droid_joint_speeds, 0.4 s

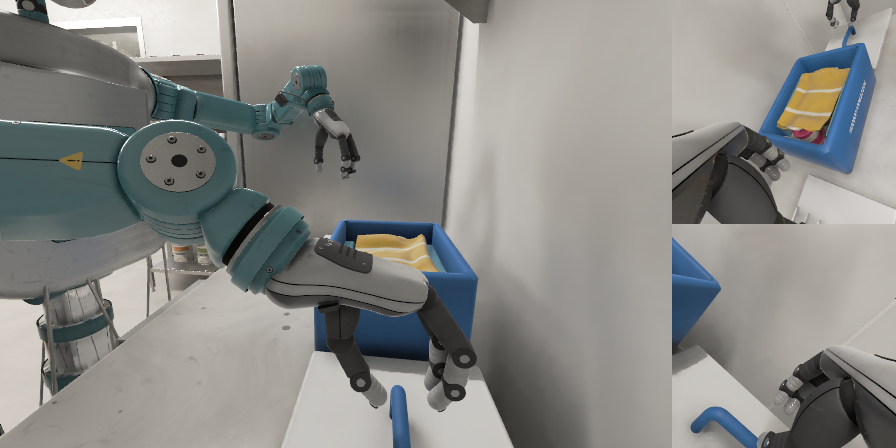R joints 68 36 -70 72 34 -41 43, 689 -235 107, 29 3 -96, 95 11 29, 30, tips 15 25 124, 21 69 125, 4 70 125. L joints 75 60 -57 109 74 -78 20, 497 268 235, -9 4 -99, -90 43 10, 60, tips 15 -9 125, 21 -85 126, 4 -84 125. Torso joints 354. Base. Camera 687 -451 292, -24 94 -24, 97 24 0

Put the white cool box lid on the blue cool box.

[-0.10, -0.05, 0.02, -0.09, -0.11, 0.10, 0.06, 0.69, 0.000, 0.000, 0.000, 0.000, 0.000, 0.000, 0.000, 0.000, 0.000, 0.00, 0.00, 0.00, 0.00, 0.00, 0.00, 0.00, 0.37, 0.000, 0.000, 0.000, 0.000, 0.000, 0.000, 0.000, 0.000, 0.000, 0.000, 0.000, 0.000, 0.000]
